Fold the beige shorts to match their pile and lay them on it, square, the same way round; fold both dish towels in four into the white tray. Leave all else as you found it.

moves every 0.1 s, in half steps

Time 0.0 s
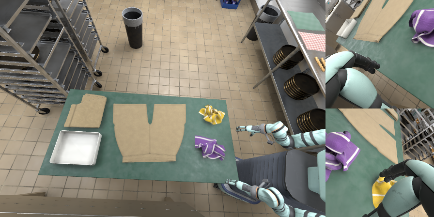C563 R656733327500600500408500538081t513490603i518589604m503590605e733736312 L625739246500600500592500462080t513510603i518411604m503410605e697738208

R503498500 L503496500
B500498500
B501494502
B501488504
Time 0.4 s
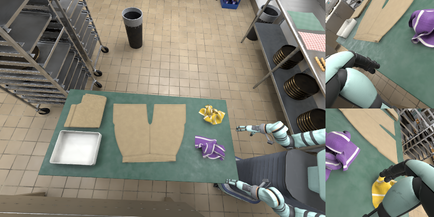C563 R656733327500600500407500538081t513490603i518589604m503590605e734736313 L625739247500600500593500462080t513510603i518411604m503410605e697738209

B502482505
B503476506
B504470508
L502498504 B504464509
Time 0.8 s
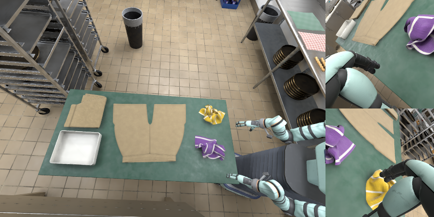C563 R658733337500600500407500536081t513490603i518589604m503590605e735736323 L628739256500600500593500464080t513510603i518411604m503410605e700738218

B504459511
B505454512
R503496502 B506450513
B507446514
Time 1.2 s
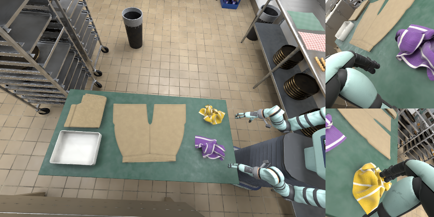C563 R660733354500600500405500532081t513490603i518589604m503590605e738736341 L634739272500600500595500468080t513510603i518411604m503410605e707738236

B507442516
B507438517
B508435517
B508433517
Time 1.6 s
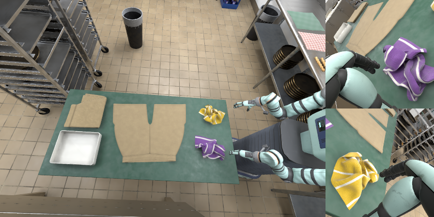C563 R662733377500600500404500527081t513490603i518589604m503590605e741736367 L640739293500600500596500473080t513510603i518411604m503410605e715738260

B508431518
B508429519
B509429519
B509428519
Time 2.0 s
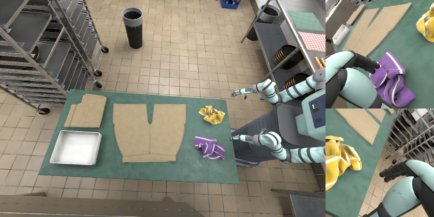C563 R663733402500600500402500522081t513490603i518589604m503590605e742736397 L646739317500600500598500478080t513510603i518411604m503410605e723738289

B509429519
B509429519
B509430518
B508432518
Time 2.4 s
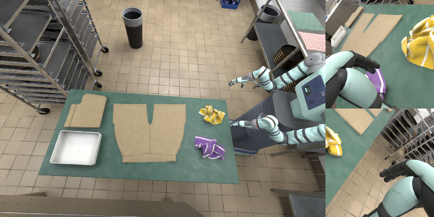C563 R663733428500600500401500516081t513490603i518589604m503590605e742736427 L651739342500600500599500484080t513510603i518411604m503410605e729738318

B508434518
B508437517
B507440516
B506444515
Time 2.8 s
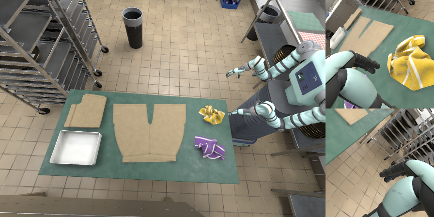C563 R661733448500600500401500511081t513490603i518589604m503590605e740736454 L653739362500600500599500489080t513510603i518411604m503410605e733738344

B506447514
B506452512
B505457511
B504462510
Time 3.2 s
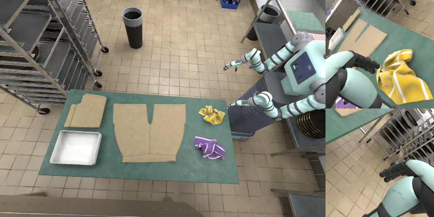C563 R659733466500600500400500507081t513490603i518589604m503590605e738736475 L655739379500600500600500493080t513510603i518411604m503410605e735738365

B504467509
B503472508
B502478506
B502484504
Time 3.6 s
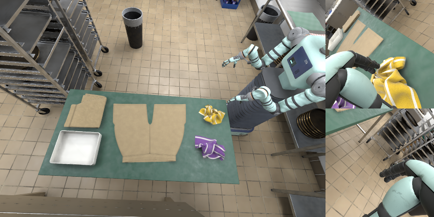C563 R658733476500600500400500505081t513490603i518589604m503590605e736736487 L655739390500600500600500495080t513510603i518411604m503410605e736738377

B501490502
hold
hold
hold
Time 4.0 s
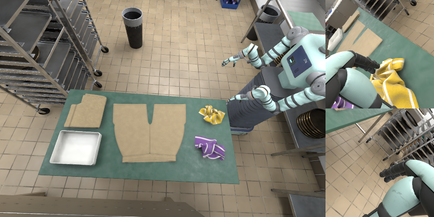C563 R658733477500600500400500505081t513490603i518589604m503590605e736736489 L655739391500600500600500495080t513510603i518411604m503410605e736738379

B501498501
B504492504
B509485509
B513478513
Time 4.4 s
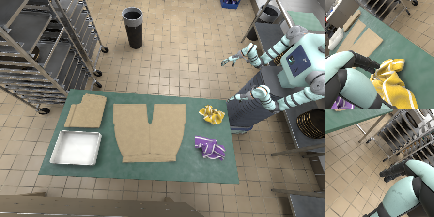C563 R655733479500600500400500503081t513490603i518589604m503590605e733736492 L654739393500600500600500497080t513510603i518411604m503410605e735738382

B518470517
B522464521
B525458525
B528453528
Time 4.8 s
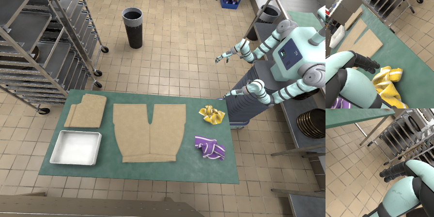C563 R645733488500600500400500497081t513490603i518589604m503590605e721736506 L649739401500600500600500503080t513510603i518411604m503410605e730738396

B531449531
B534446532
B535443534
B536442535
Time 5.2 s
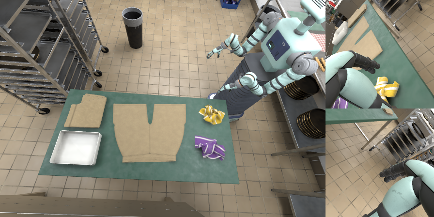C563 R624733501500600500401500486081t513490603i518589604m503590605e701736525 L638739415500600500599500514080t513510603i518411604m503410605e720738416

B536442535
B535443534
B534445532
B532447531
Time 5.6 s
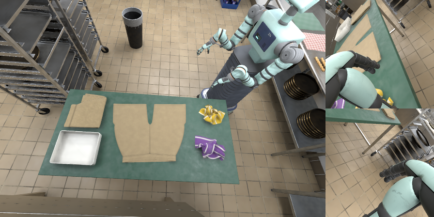C563 R603733511500600500403500476081t513490603i518589604m503590605e677736543 L626739428500600500597500524080t513510603i518411604m503410605e708738437

B530451529
B527456526
B524461523
B520467520
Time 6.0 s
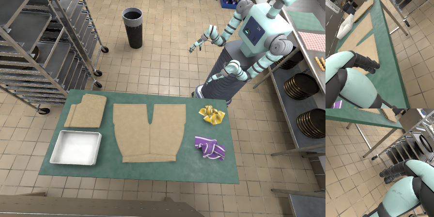C563 R587733518500600500405500468081t513490603i518589604m503590605e658736555 L616739436500600500595500532080t513510603i518411604m503410605e697738453

B515475515
B511482511
B506489506
B503496502
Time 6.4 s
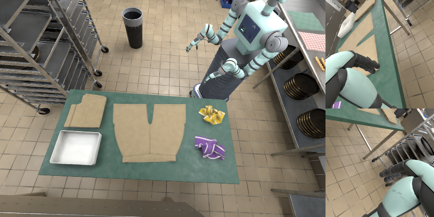C563 R581733519500600500406500465081t513490603i518589604m503590605e649736560 L612739439500600500594500535080t513510603i518411604m503410605e692739459

B503498502
B507495504
B512492506
B518489508
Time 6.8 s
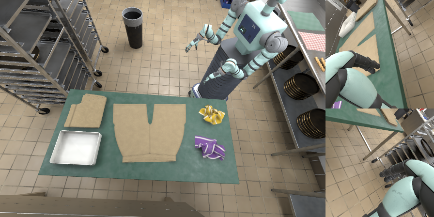C563 R578733518500600500407500464081t513490603i518589604m503590605e644736560 L610739438500600500593500536080t513510603i518411604m503410605e689738460

B523485511
B527482513
B531480515
B535478517
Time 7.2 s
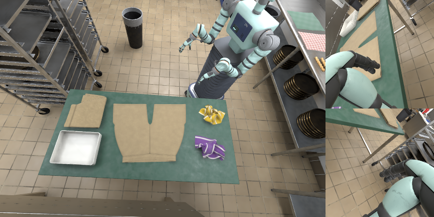C563 R563733516500600500408500460081t513490603i518589604m503590605e630736561 L598739438500600500592500540080t513510603i518411604m503410605e677738462

B539475519
B542472521
B546470523
B549469524
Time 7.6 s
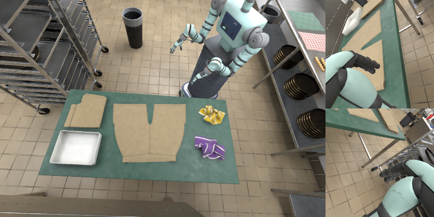C563 R541733512500600500411500454081t513490603i518589604m503590605e606736562 L582739436500600500589500546080t513510603i518411604m503410605e660738466

B552467525
B555465526
B557464527
B558464528
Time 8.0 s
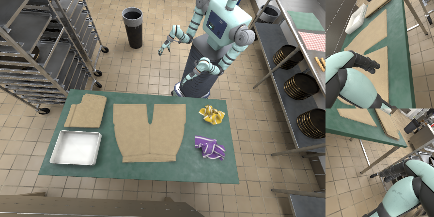C563 R514733505500600500415500447081t513490603i518589604m503590605e575736559 L561739433500600500585500553080t513510603i518411604m503410605e637738468

B559463529
B560462530
B561461530
B562461530
